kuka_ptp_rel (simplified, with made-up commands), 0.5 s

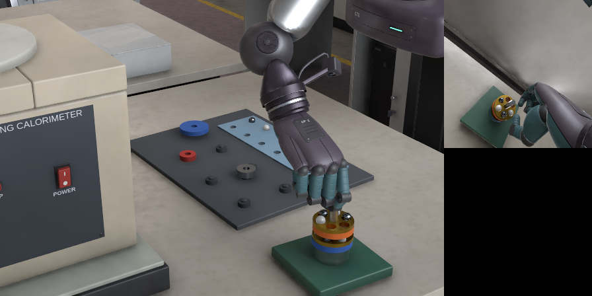R joints -43 62 -25 77 -102 -55 63, 517 366 108, 0 0 -100, -9 100 0, 8, tips 18 30 107, 18 64 108, 6 43 74, -10 40 66, -21 39 59. Torso joints 727. Base. Camera 1063 1104 631, -42 -80 -43, -88 47 -1

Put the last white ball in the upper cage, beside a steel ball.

PTP_REL {A1 4.84, A2 -7.88, A3 -1.45, A4 15.11, A5 -2.36, A6 -4.62, A7 -16.02}
GRIP(8.4)
